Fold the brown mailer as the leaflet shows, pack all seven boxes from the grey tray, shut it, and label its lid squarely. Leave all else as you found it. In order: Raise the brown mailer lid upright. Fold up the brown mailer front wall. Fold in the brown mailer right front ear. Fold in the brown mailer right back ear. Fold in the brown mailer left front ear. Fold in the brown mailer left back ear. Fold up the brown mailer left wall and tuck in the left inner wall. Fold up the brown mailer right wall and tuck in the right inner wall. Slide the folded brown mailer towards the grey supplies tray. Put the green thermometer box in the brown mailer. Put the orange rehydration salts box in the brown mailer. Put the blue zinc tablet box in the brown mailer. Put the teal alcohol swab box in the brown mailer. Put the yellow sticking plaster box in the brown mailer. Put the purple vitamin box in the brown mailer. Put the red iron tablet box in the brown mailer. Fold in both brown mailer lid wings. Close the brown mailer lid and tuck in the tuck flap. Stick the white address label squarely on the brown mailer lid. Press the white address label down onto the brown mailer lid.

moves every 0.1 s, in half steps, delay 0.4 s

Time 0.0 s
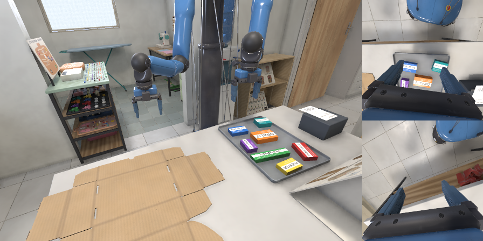C530 R459591423500600500598500520094e497551491 L567579427500600500598500520094e598545497

hold
B500499500
B500495501
B501490502
B502485503
B502480503
B503475504
B503471505
B503467506
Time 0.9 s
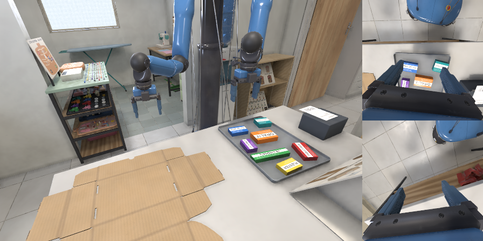C530 R457591422500600500598500520094e493551490 L565579427500600500598500520094e594545496

B504463506
B505459507
B505456508
B505452509
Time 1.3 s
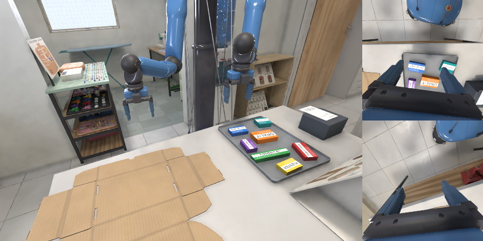C530 R447591417500600500598500521094e482551485 L555579423500600500598500521094e583545493

B506449509
B506446509
B506444509
B506442510
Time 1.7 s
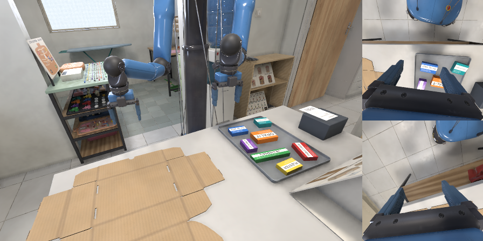C530 R433591409500600500597500524094e465551478 L540579417500600500597500524094e565545487

B506441511
R500500500 B507439511
B507439511
B507439511
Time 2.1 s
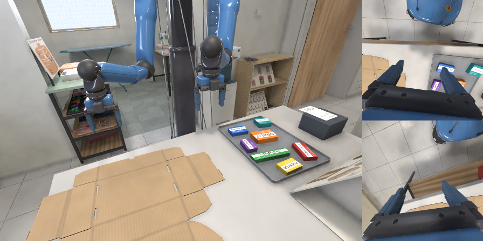C530 R416591400500600500597500526094e449551470 L523579410500600500597500526094e549545482

B507439510
B507438510
B506439511
B506441511
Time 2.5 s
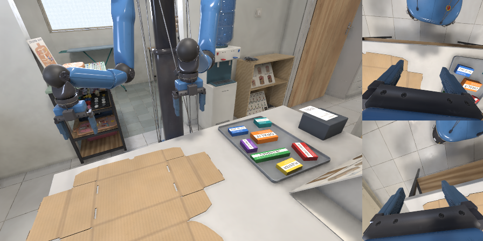C530 R392591385500600500595500530094e420551455 L499579400500600500595500530094e520545471

B506443510
B506444509
B506446509
B506450509
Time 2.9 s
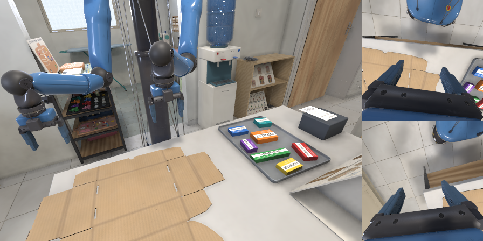C530 R374591373500600500595500532094e403551445 L481579391500600500595500532094e502545464

B505453509
B505456508
B504459507
B504463506
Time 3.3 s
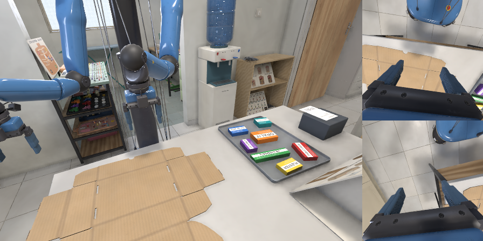C530 R356591360500600500594500535094e382551433 L462579381500600500594500535094e481545455

B503467506
B503472505
B503477504
B502481503
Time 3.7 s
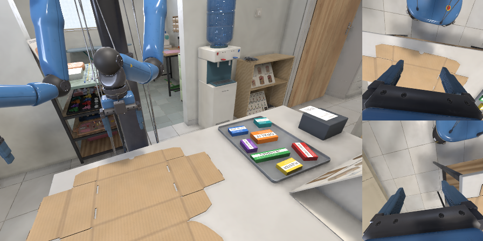C530 R340591348500600500593500538094e363551421 L445579372500600500593500538094e461545445

B501485503
B501491502
B501496501
hold
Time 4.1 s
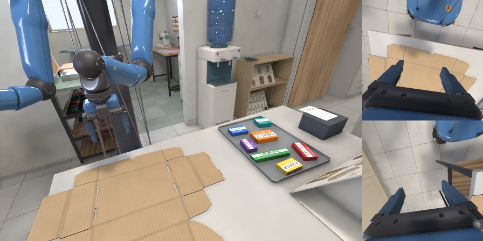C530 R332591342500600500592500539094e355551416 L437579367500600500592500539094e453545442

hold
hold
hold
hold
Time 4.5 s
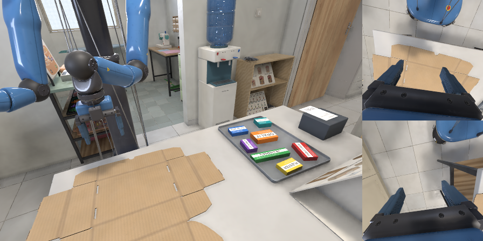C530 R329591339500600500592500540094e352551414 L434579365500600500592500539094e449545440

R538494479497500499488 L542500486497500499488
R580488458494502497477 L586500470494502497477
R595486449492502498500 L604500465492502498500
R595486449492502498473 L605500467492502498465
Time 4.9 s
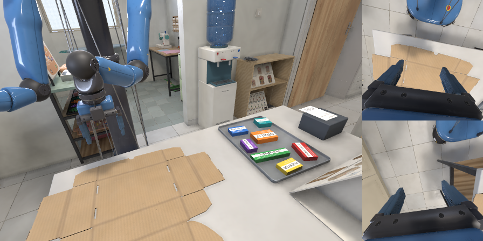C530 R329591339500600500592500540094e352551414 L434579365500600500592500540094e450545440

R592486451491502496500 L602500466491502496500
R589486450491502496488 L600498465491502496478
R589484450493502495500 L600496465491502496500
R591486449493502495489 L601498467493502495489
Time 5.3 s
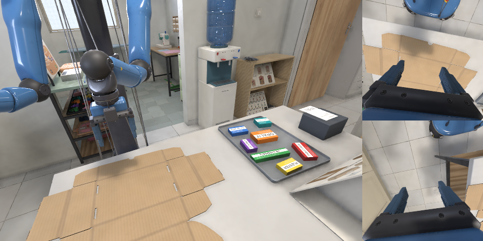C530 R342589332501600496592500539072e354550411 L448579360501600496592500539083e454544438

R594486450491502496500 L601500467493502495500
R594484450491502496488 L601500467491502496488
R592484451491502496500 L602498466491502496500
R589486450491502496489 L601498467491502496489
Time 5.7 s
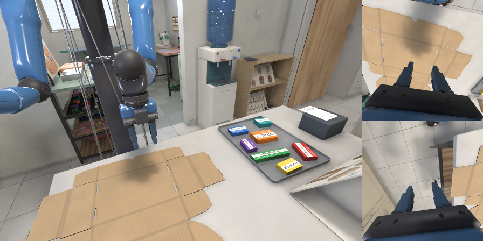C530 R365586320504599490593500537040e361547402 L474579352504599489593501537040e464542434

R589486450491502496500 L601498467491502496500
R589484450491502496488 L598498466491502496488
R591484449491502496500 L600498465491502496500
R587486454493502495500 L594498468491502496500
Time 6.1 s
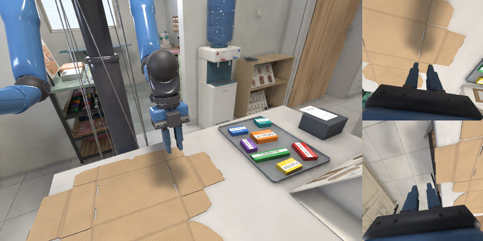C530 R386583308506598483594501535017e368543393 L496579344506598483594500535017e473537428

R553490473 L558498481
R516496491497500499500
hold
hold
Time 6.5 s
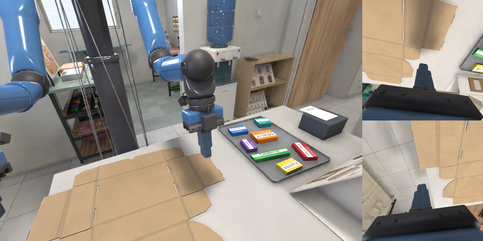C530 R406580297508597477594500534000e377535384 L518579336508597477594500534000e483530422

hold
hold
R502504499 L502506499
R500516500e500516500 L502516499e500516500
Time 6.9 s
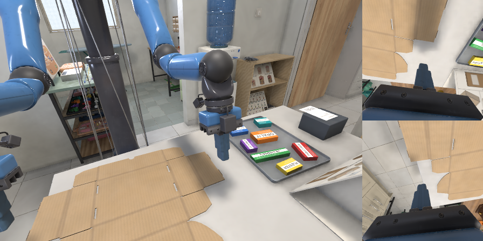C530 R410579295508597476594500533000e378535384 L523579335509597476594500533000e484529422

R498532501e500534500 L500530500e500534500
R498544501e500544500 L498544501e500542500
R500550500e500542500 L500552500e500542500
R500548500e500542500 L500548500e500542500
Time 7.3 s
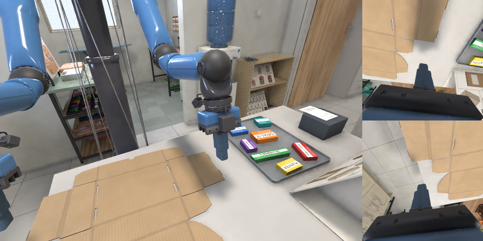C530 R410580295509597476594500533000e378535384 L523580335509597476594500533000e484529422

R500540500e500542500 L500540500e500542500
R500536500e500542500 L500538500e500542500
R501536502e500542500 L498536501e500542500
R501526502e502538499 L498526501e500538500
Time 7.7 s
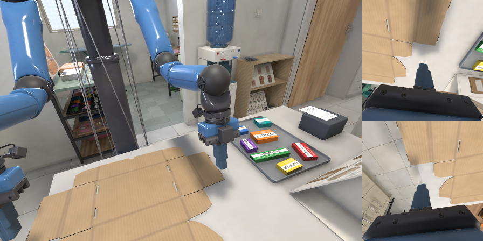C530 R410589295509597476594500533000e378543384 L523589335509597476594500533000e484537422

R500510500
hold
hold
hold
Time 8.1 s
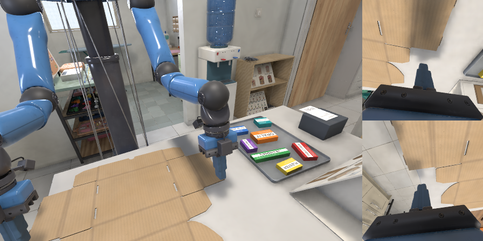C530 R410598295509597476594500533000e378552384 L523598335509597476594500533000e484546422

hold
R508536507500502500500 L495536498
R518566513 L488566495500502500500
R515560510 L491560496
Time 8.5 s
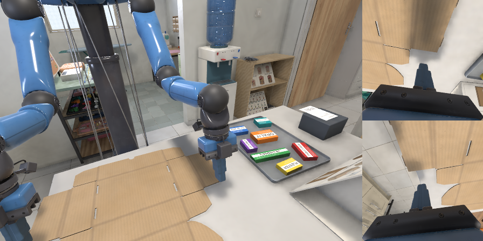C530 R410599295509597476594500533000e378555384 L523599335509597476594500533000e484549421

R505536504 L497534499
R499518503 L498516501
hold
L499506503
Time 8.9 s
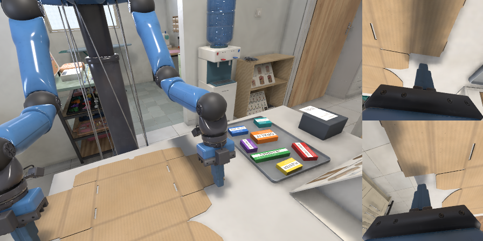C530 R412608297508597476595500533000e378556385 L521608334508597476595500533000e483549421

hold
R498506505 L498506505
R492506523 L491506525
R485506543 L483504548503498501500
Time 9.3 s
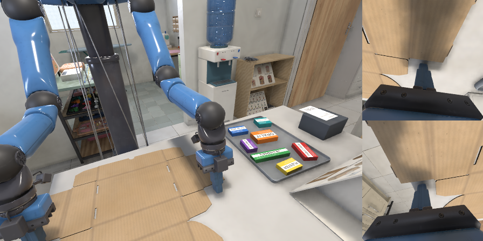C530 R413611297509596475595500533000e378556385 L521611334509596475595500533000e483548421

R480506555503498501500 L479504564
R481506556503496501500 L477504565503498501500
R482506554 L478504563501496502500
R484506550503496501500 L480504559
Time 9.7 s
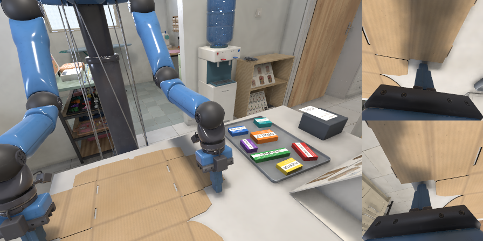C530 R412611298509596474595500533000e378557387 L521611335509596474595500532000e483551423

R484506550 L480504559503496501500
R484506550503498501500 L480504559
R484506550504496503500 L479504562502496499500
R483506551505496502500 L479504562
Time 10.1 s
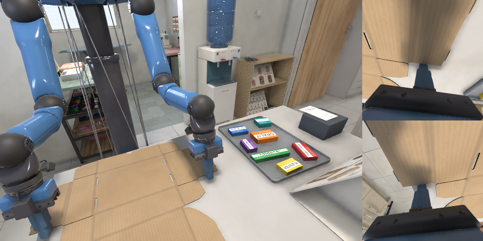C530 R409610308510596474594500534000e374564397 L516611348509596475594500535000e478560435

R483506551 L478504560501498502500
R483506553503496501500 L478504560501496502500
R483506553 L478504560
R482502546502498499514 L479500557503498501514
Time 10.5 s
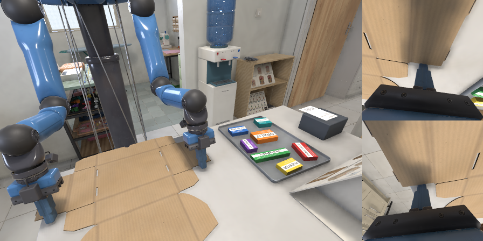C530 R406610317510596474593500537000e371568406 L512611360510597476593500537000e473566446

R485482522508498489509 L480482546503498501508
R492462493512500477525 L474464531500498500520
R510464476518500458500 L446472523496500497500
R523480471523500443528 L419492522495500498529
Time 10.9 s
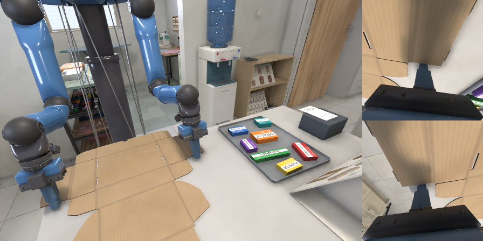C530 R402611327511596475592500539000e367571415 L508611372511596475592500539000e468571458

R527486471527502437500 L406500525494500497500
R528482473526502435540 L404500526494500497529
R526480472526502435540 L404500526492500498500
R526480472526502435540 L404500526492500498515
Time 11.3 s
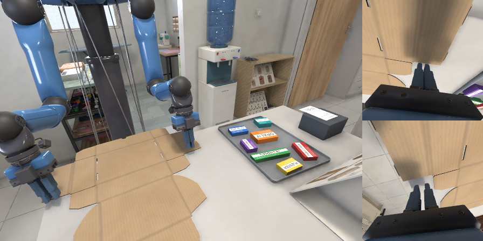C530 R402605328528595483590480539014e365570412 L501605380512596474592500540006e463573466

R525478470524502436540 L404500526492502498500
R522478469525502438540 L408500524492502498514
R518478471522502444535 L418500521495500498500
R514480476519502453500 L428500519495500498500
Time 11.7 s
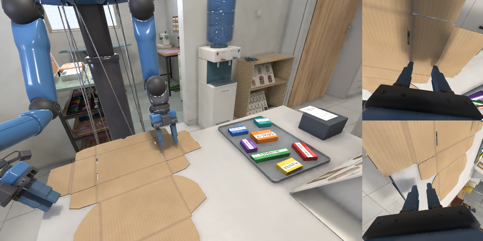C530 R408601321574568502565429527038e360565398 L477605387515594468592499540054e457573482

R512486480517502461500 L441500517496500500500
R505492488508502477500 L466500510
R501498497 L489502501
R501500502500500500500
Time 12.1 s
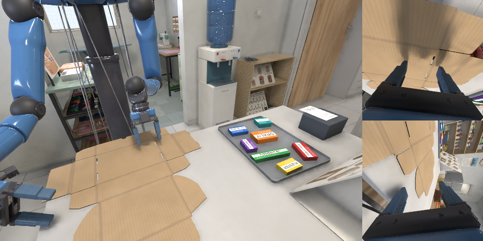C530 R412597315594533509532406513088e358560388 L460605391517592464592499540075e459573489

L500500500
hold
L500502500
L498516497
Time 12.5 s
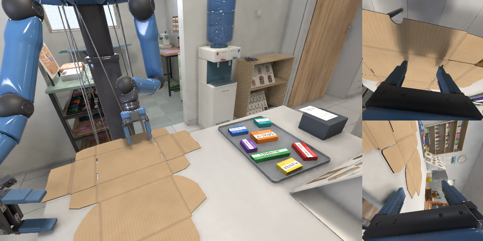C530 R414595312599514509513401506094e357554380 L452605393517591462592500540075e461573491

L495530496
L496526497499498498500
R508500502 L498516501
R541500504 L500510500500500500500
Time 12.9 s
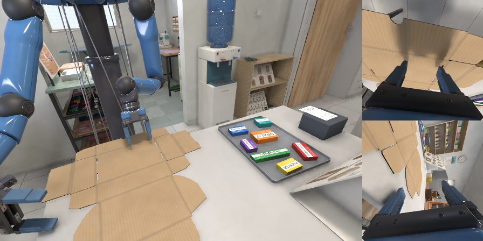C530 R414595312599514510513401506094e357554380 L452607393517591462592500540075e461573491

R576500506
R591500507500498500500
R592502509
R591500507
